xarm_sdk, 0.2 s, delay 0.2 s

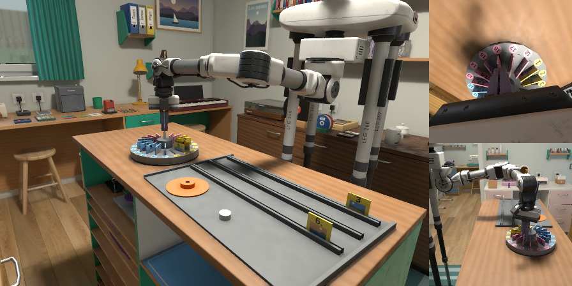R 612 -449 84, 0 -1 -100, -77 64 -1, 2. Base. Camera 1288 346 336, -74 -60 -29, -63 77 2
arm.set_servo_cartesian([612.2, -449.4, 84.4, -179.6, -0.4, -129.8])
arm.set_gripper_position(14)
base.move(0.0, 0.0, 0.0)

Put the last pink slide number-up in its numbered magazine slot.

arm.set_servo_cartesian([612.4, -449.1, 77.1, -179.6, -0.4, -129.9])
arm.set_gripper_position(0)
base.move(-0.1, 0.1, 0.0)
